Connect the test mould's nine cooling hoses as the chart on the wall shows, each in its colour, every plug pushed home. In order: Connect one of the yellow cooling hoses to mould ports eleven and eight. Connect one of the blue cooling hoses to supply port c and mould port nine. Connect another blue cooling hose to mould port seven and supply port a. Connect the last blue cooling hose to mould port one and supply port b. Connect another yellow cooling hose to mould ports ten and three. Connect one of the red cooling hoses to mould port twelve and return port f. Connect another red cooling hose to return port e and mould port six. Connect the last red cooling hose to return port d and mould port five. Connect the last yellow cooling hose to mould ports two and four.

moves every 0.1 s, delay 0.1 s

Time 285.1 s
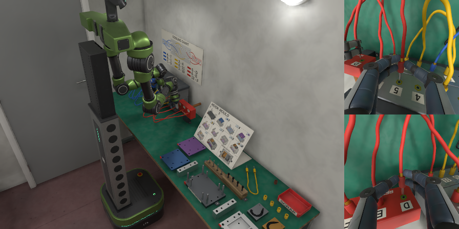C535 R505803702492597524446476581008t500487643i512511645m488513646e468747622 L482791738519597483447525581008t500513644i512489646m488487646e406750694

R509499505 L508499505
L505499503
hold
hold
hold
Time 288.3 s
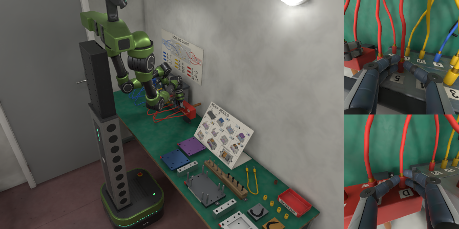C535 R513803707490597524446475580007t500489642i512511646m488513646e473744629 L490791743519597483448525582006t500512643i512489646m488487646e413749698

Rt500490503i500509501m500507500 Lt500510502i500490500m500493500
Rt500488503i500511501m500509500 Lt500512502i500488500m500491500
Rt500488503i500511501m500509501 Lt500512503i500488501m500491501
Rt500494501i500505500m500505500 Lt500505502i500495501m500495501
Rt500499500i500501500m500501500 Lt500501500m500499500
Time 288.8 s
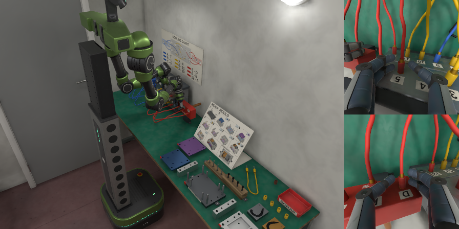C535 R512803707490597524445475580029t500476646i512522647m488522647e473744629 L490791742519597483448525582029t500524646i512477646m488478646e413749698

Li500501500
Lm500501500
Lt500499500
hold
R498498498 L499498499
R495491496 L497494497
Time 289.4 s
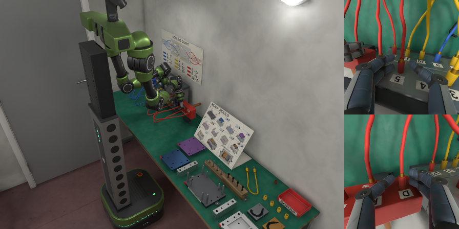C535 R513803707490597524445475580029t500476645i512522647m488522646e473744629 L490791743519597483448525582028t500523645i512478647m488478646e413749698

R491482492 L494488496
R488475481501500500500 L489482493
R488472468502500499500 L484477491
R491477453 L475478491502500500500
R496483441503501499500 L467481491503500501500
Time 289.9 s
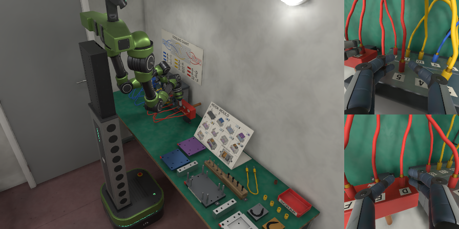C535 R510797703490596525445474580029t500476645i512522647m488522646e470746624 L488787741519597483448525582028t500523645i512478647m488478646e412749697

R499489434 L459488492504500502500
R501492431502502501500 L455492493504499502500
R502493430 L453496494504499502500
R502493431500502501500 L454497495504499502500
R501493434500502500500 L458498495504500502500
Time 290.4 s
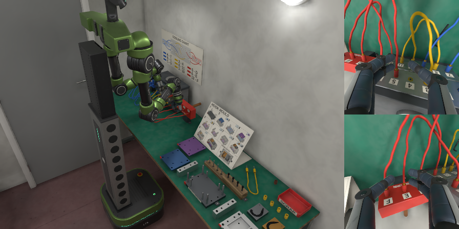C535 R510792679491596528447472580029t500476645i512522647m488522646e463750605 L473782739517598487448520583028t500523645i512478647m488478646e400750692

R501494439501502500500 L463498495503500502500
R501495450 L471498496503500502500
R501496463 L479499497
R500497477 L487499498
hold
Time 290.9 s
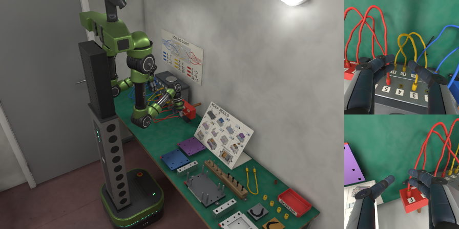C535 R510790658491595530448470580029t500476645i512522647m488522646e453750591 L460782737515598491447516583028t500523645i512478647m488478646e390750686

hold
hold
hold
hold
B500497500
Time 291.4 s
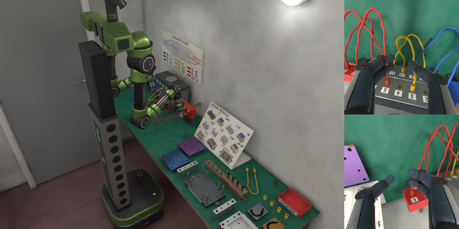C535 R511789655491595529448471580029t500476645i512522647m488522646e451750589 L458782737515599492447515583028t500523645i512478647m488478646e389750685

B501492500
B502485500
L501499498 B502479500
B502472500
B502466500
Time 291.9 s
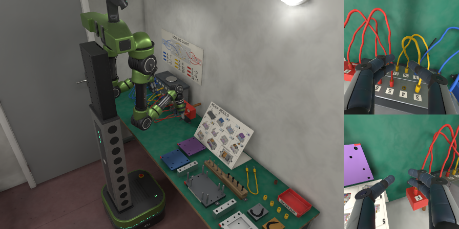C535 R514789650491595529448471581029t500476645i512522647m488522646e454750585 L462782733515598491447515583028t500523645i512478647m488478646e392750681

B503461500
B504456500
B504451500
B504446501
B505442501
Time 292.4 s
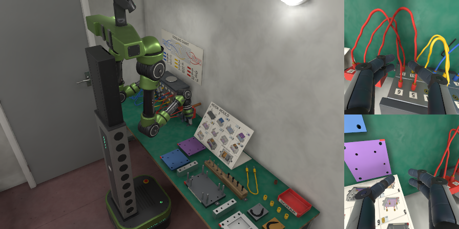C535 R528789632491595529448471580029t500476645i512522647m488522646e467750569 L475782715515598491447515583028t500523645i512478647m488478646e405750664

B506438500
B505434500
B505431500
B506429501
B506427500
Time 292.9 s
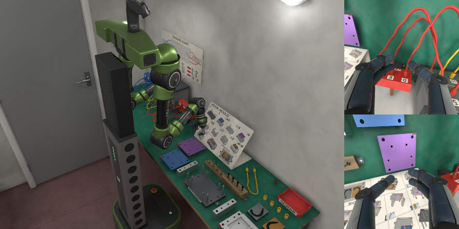C535 R548789606491595529448471580029t500476645i512522647m488522646e487750543 L496782688515599491447515583028t500523645i512478647m488478646e424750638

B506426500
B506425500
B506425501
B506424501
B506425500
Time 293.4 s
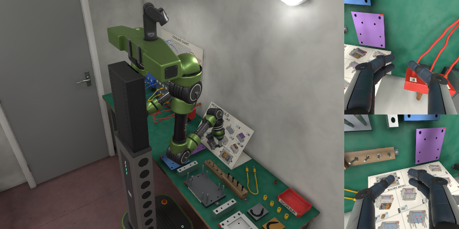C535 R571789575491595529448471580029t500476645i512522647m488522646e510750513 L519782658515599492447515583028t500523645i512478647m488478646e447750608

B506426500
B506428500
B506430500
B506434500
B505437501
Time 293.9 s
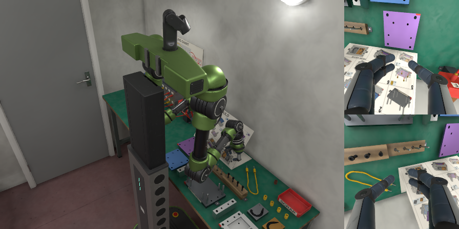C535 R594789546491595529448470580029t500476645i512522647m488522646e533750483 L542782628515599492447515583028t500523645i512478647m488478646e470750578

B505441501
B504444500
B504449500
B504454500
B504460500
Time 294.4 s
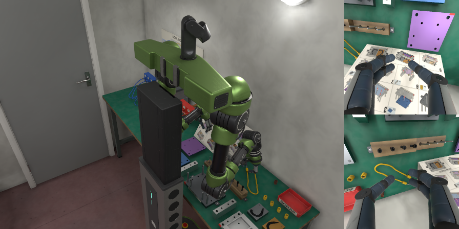C535 R612789523491595529448470580029t500476645i512522647m488522646e551750459 L559781605515599492446515583028t500523645i512478647m488478646e488750554

B503465500
B502471500
B502476500
B501483500
B501489500
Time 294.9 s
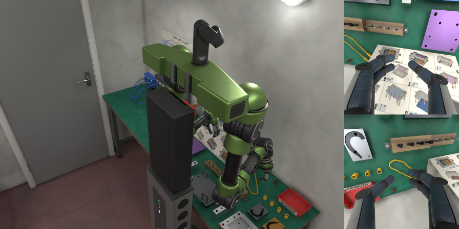C535 R622789510491595529448470580029t500476645i512522647m488522646e562750445 L569782592515599492446515583028t500523645i512478647m488478646e499750541

hold
hold
hold
hold
hold
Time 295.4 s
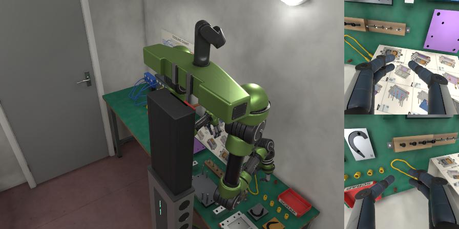C535 R622789509491595529448471580029t500476645i512522647m488522646e563750443 L570782591515599492446515583028t500523645i512478647m488478646e501750538

hold
R501502500500498499500 L509499493501497500500
R502505502500495498500 L519500487501495500500
R504509504500492496500 L534501479502493498500
R506513506500489495500 L545501471503492494500
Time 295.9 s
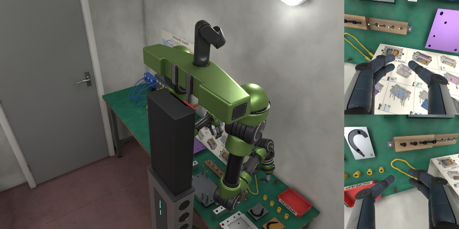C535 R623790510491595529446471579029t500476645i512522647m488522646e563750443 L573782589515599493444514582028t500523645i512478647m488478646e502750539

R508516507501486493500 L553502466504492490500
R510519508501484492500 L557501463503492487500
R510521509501482491500 L559502461502492486500
R511522510501481491500 L560501461500492485500
R511523511501481490500 L561502461499491486500
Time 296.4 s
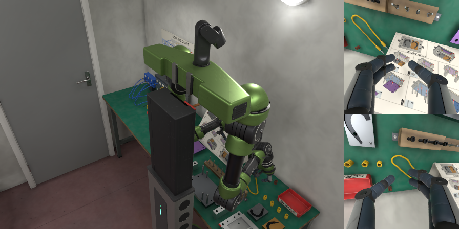C535 R627797513494596528429476567029t500476645i512522647m488522646e563750443 L594782577528596500438519576028t500523645i512478647m488478646e508750544

R512524511501481490500 L560504462497490486500
R512524511501481490500 L558512463496486489500
R511523511501480490500 L554522465494483492500
R511523511501480490500 L543538472493479498500
R511523510501480490500 L532552480492477504500
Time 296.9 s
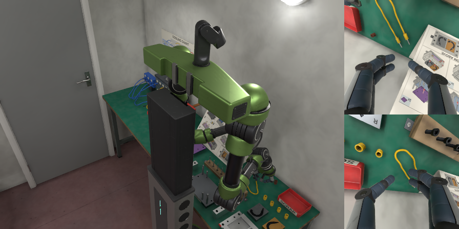C535 R631806517499596528412486546029t500476645i512522647m488522646e563750442 L617787563542591502429531564028t500523645i512478647m488478646e520750545

R511522510501482490500 L520562488493475510500
R510520509501483491500 L512567493494474514500
R508517508501485492500 L508567496495475518500
R507514507501488494500 L505563497497476521500
R505511505501491495500 L504551497498479523500
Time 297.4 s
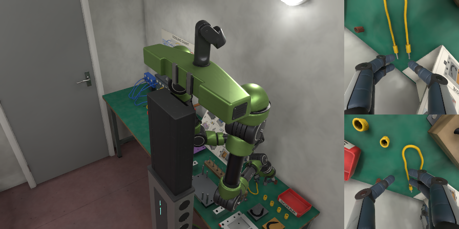C535 R636814521503596529403496524029t500476645i512522647m488522646e563750442 L624811559526596506409523535028t500523645i512478647m488478646e537747546

R504508504500493496500 L503538498499482523500
L501522498500488517500
R500502501
hold
R498500500
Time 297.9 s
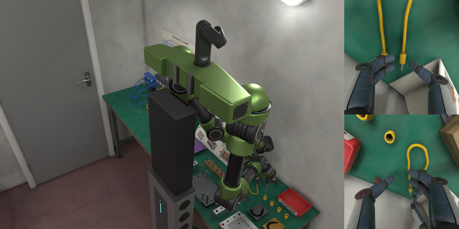C535 R638817522505596529401500517029t500476645i512522647m488522646e563750443 L625823559502600508401500517028t500523645i512478647m488478646e560736547

hold
hold
hold
hold
L498500501
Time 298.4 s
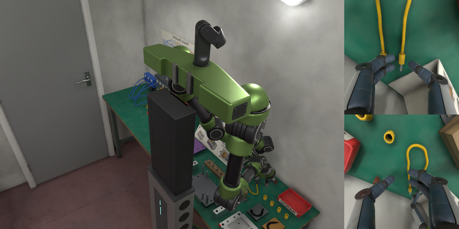C535 R637817522505596529401500517029t500476645i512522647m488522646e563750443 L625823558501600508401500516028t500523645i512478647m488478646e561736547

R499499501
hold
hold
hold
hold
L499506498500498500500
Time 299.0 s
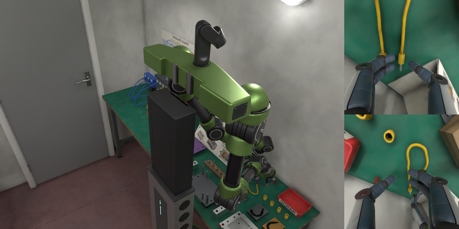C535 R637817522505596529401500517029t500476645i512522647m488522646e563750443 L624823559501600508401500516028t500523645i512478647m488478646e561736547

L499512496499497500500t500497500i500503500m500503500
L499517496499497500500t500495498i500504499m500504499
L499519497t500498500i500503500m500502500
L499516498t500494498i500505499m500505499
L499513499t500502501i500499501m500499501
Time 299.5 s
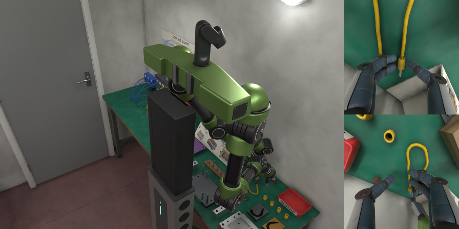C535 R637817522505596529401500517029t500476645i512522647m488522646e564750443 L625829558501600508401500514021t500519645i512481646m488481646e564734547

Lt500501501i500499501m500499501
hold
Li500498501
Lt500497500i500502501m500505500
R499500500 Lt500496501i500503501m500506500
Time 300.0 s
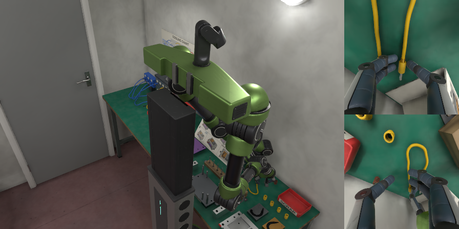C535 R637817522505596529401500517029t500476645i512522647m488522646e563750443 L625831558501600507401500514020t500519645i512483646m488481647e567732547

Lt500496500
Lt500495500i500504500m500506499
Lt500497500i500505500m500506500
Lt500499500m500501500
R499499500 Li500504500
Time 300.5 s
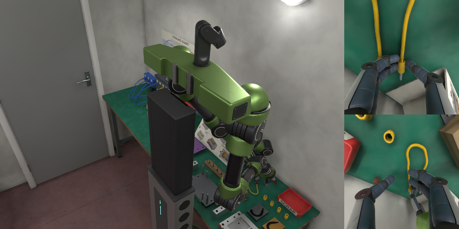C535 R637817522505596529401500517029t500476645i512522647m488522646e563750443 L625830558501600507401500514011t500515646i512488646m488487648e567732547

Lt500498500i500500501m500504499
Lt500490496i500505498m500510496
Lt500482492i500511495m500516494
Lt500477488i500516492m500520491
hold
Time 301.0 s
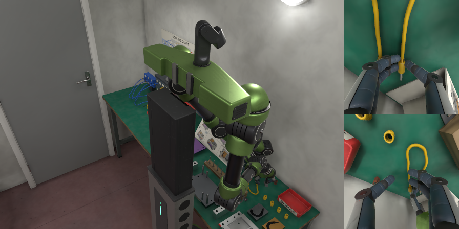C535 R637817522505596529401500517029t500476645i512522647m488522646e563750443 L625831558501600507401500514008t500514645i512489646m488488647e567732547

hold
L496493500500500499500
L495484500500500497500
L493478500499500490500
L491476499498500483500
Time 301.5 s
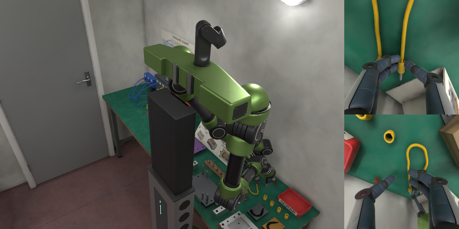C535 R637817522505596529401500517029t500476645i512522647m488522646e563750443 L625829558503600507401502514008t500513644i512489646m488488647e564734547

L487480499496500475500
L486483498495500468500
L485487499494501463500
L485489499494501460500
R499500506 L485490499494501459500
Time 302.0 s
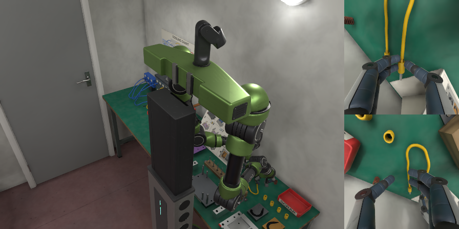C535 R637817522505596529401500517029t500476645i512522647m488522646e563750443 L622822557537593502408537513008t500513644i512489646m488487647e536747547

R499501515498500500500 L486491498494501459500
R499502528495500501500 L486491498494501460500
R499503541493500501500 L487492498495501461500
R499503552491499502500 L489493499496500466500
R498504559489499502500 L491494499497500473500
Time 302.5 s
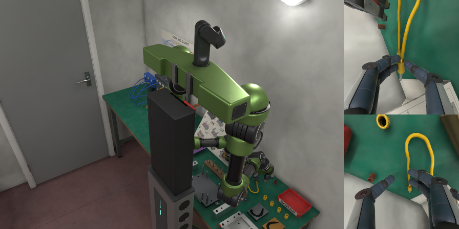C535 R637818530504597524401500517029t500476645i512522647m488522646e568750448 L618819556578563495438578510008t500513644i512489646m488487647e505750544

R498503560489499502500 L494496500498500482500
R497503557489500502500 L496497500
R498502548491500501500 L498499500499500495500
R498501537493500501500 L498499499
R498500524
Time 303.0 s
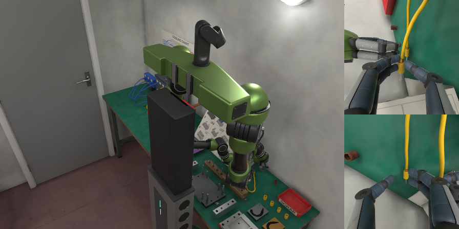C535 R637820551502599511401500516029t500476645i512522647m488522646e580748470 L616817556589546493455589507008t500513644i512489646m488487647e495749541

hold
hold
R499500501
hold
hold
hold
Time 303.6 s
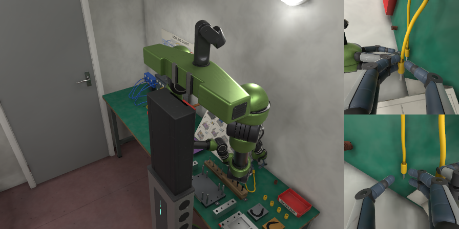C535 R636820556501600508401500516029t500476645i512522647m488522646e583746477 L616817556589545493455589507008t500513644i512489646m488487647e494749541

hold
hold
L500499498
hold
L500500498
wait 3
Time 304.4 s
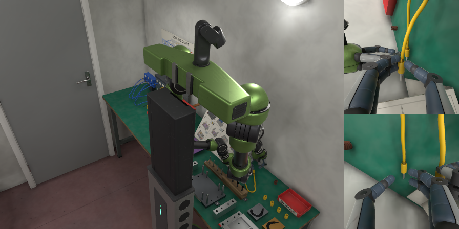C535 R636820556501600508401500516029t500476645i512522647m488522646e583746478 L616817556589545493455589507008t500513644i512489646m488487647e494749541

L494499500500497500500
L490499501500495500500
L490499501500495500500
hold
hold
hold
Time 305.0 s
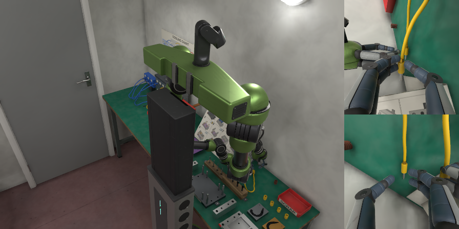C535 R636820556501600508401500516029t500476645i512522647m488522646e583746477 L614817556589545497455589505008t500513644i512489646m488487647e492748541

hold
R496506495497505501500
R492513492495509501500
R490521490493511501500
R491526491494510501500
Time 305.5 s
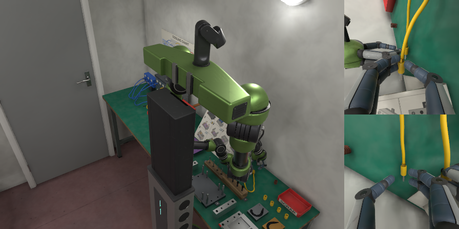C535 R635822555501600505402500521029t500476645i512522647m488522646e583746478 L614817556589545498455589505008t500513644i512489646m488487647e492748541

R495524493496507501500
R497520496
hold
hold
R499502499
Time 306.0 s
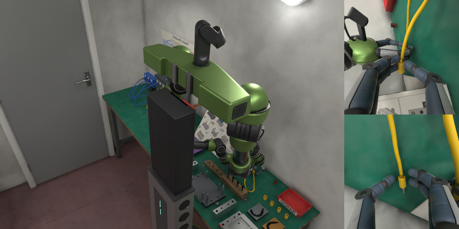C535 R633830553500600501404500528029t500476645i512522647m488522646e584744483 L614817557589545497455589505008t500513644i512489646m488487647e492748541

Rt500504500i500496500m500496500
Rt500505500i500495500
Ri500495500m500496500
R500499500t500505500i500495500m500496500
Rt500505500i500495500m500496500
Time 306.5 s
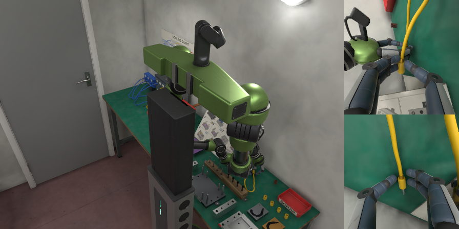C535 R633831553500600501404500528020t500481645i512517647m488518646e584744483 L614817556589545497455589505008t500513644i512489646m488487647e492748541

Ri500495500m500496500
Rt500505500i500495500m500496500
Rt500500501i500495500m500500501
Rt500499500i500495500m500501500
Rt500505498i500497499m500496499
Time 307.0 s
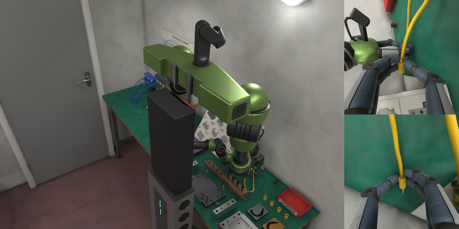C535 R633830553500600501404500528012t500485646i512511647m488516647e584744483 L614817556589545497455589505008t500513644i512489646m488487647e492748541

Rt500515494i500492496m500489496
Rt500522489i500487493m500484493
Rt500522489i500483492m500482492
hold
hold
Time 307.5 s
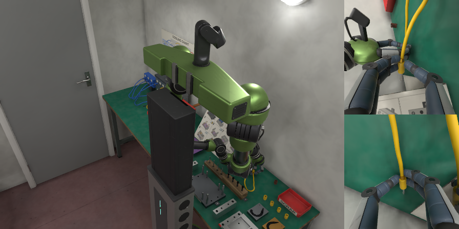C535 R633830553500600501404500528007t500488644i512510646m488515646e584744483 L614817556589545497455589505008t500513644i512489646m488487647e492748541

hold
hold
R499500498
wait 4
Ri500484493
Rt500516492i500488494m500485494
Rt500505498i500497498m500494498
Rt500495501i500506500m500502500
Rt500492501i500508500m500504500
Rt500492501i500509500
Ri500505500
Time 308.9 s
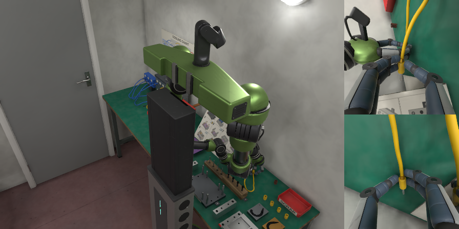C535 R633831553500600501404500528014t500484645i512514646m488517646e584744483 L614817556589545497455589505008t500513644i512489646m488487647e492748541

Rt500499500
hold
R500497501499502500500
R499495502498504500500
R499494503497504500500
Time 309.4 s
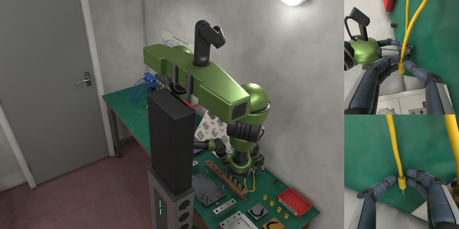C535 R633830553500600501404500529022t500480645i512519646m488519646e584744483 L614817556589545497455589505008t500513644i512489646m488487647e492748541

hold
hold
hold
hold
R500499497
R500498496t500504500i500497500m500496500
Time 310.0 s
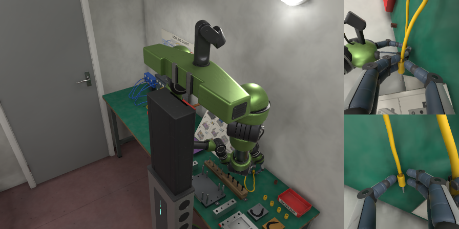C535 R633829554500600498405501532022t500480645i512519646m488519646e585743486 L614817556589545497455589505008t500513644i512489646m488487647e492748541

Rt500505500i500496500m500495500
Rt500505500
Rt500505500i500496500m500495500
Rt500505500i500496500m500498500
Rt500499500m500500499
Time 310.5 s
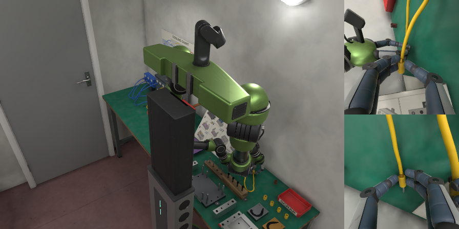C535 R633829553500600498405501532013t500485646i512515646m488515647e585743485 L614817556589545497455589505008t500513644i512489646m488487647e492748541

Ri500496501
Rt500506498i500498500m500495499
Rt500515494i500492497m500489497
Rt500522490i500487493m500484494
Rt500522488i500484492m500482492
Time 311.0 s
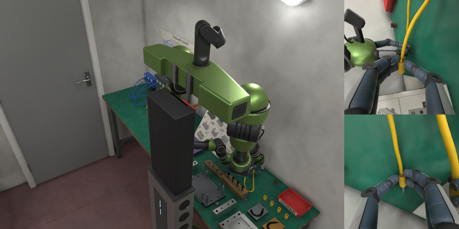C535 R633829553500600498405501532009t500487645i512512647m488514647e585743485 L614817556589545497455589505008t500513644i512489646m488487647e492748541

Rt500521489
Rt500517492i500486494m500484494
Rt500513494i500490495m500487495
Rt500509497i500493497m500491497
Rt500505499i500496498m500494498
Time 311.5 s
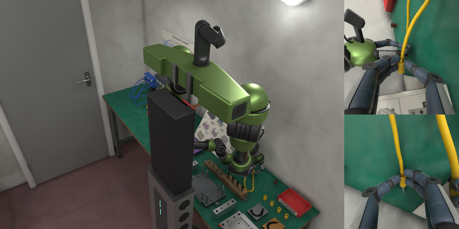C535 R633829553500600498405501532007t500490644i512513647m488514647e585743485 L614817556589545497455589505008t500513644i512489646m488487647e492748541

Rt500504499i500497498m500495498
hold
hold
hold
Rt500503499i500498500m500496499
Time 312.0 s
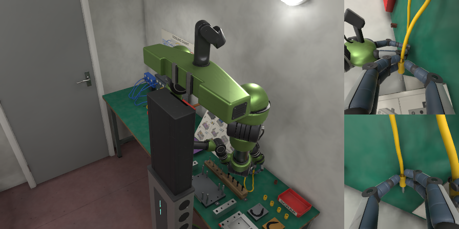C535 R633829553500600498405501532008t500489645i512513646m488514647e585743485 L614817556589545497455589505008t500513644i512489646m488487647e492748541

Rt500497500i500501500m500500499
Rt500493501i500504501m500503500
Rt500493501i500505501m500504500
Rt500494500i500504500
Rt500498500i500502500m500502500
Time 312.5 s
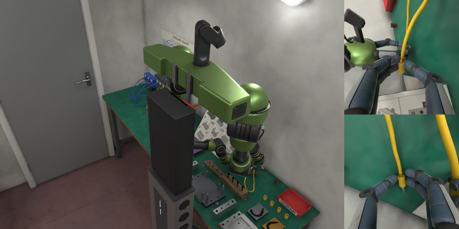C535 R633829553500600498405501532018t500482646i512517647m488517647e585743485 L614817556589545497455589505008t500513644i512489646m488487647e492748541

hold
hold
R499500499
R499502498t500503500i500497500m500497500
Rt500505500i500495500m500495500
R499502498t500505500i500495500m500495500
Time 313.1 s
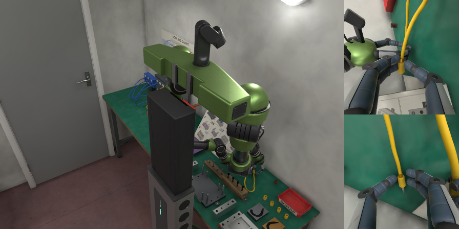C535 R633829553500600498405501532019t500481646i512518647m488518647e585743485 L614817556589545497455589505008t500513644i512489646m488487647e492748541

Rt500505500i500495500m500495500
Rt500500499i500495500m500499500
Ri500495500
Rt500505498i500498499m500496498
Rt500514495i500493497m500489496
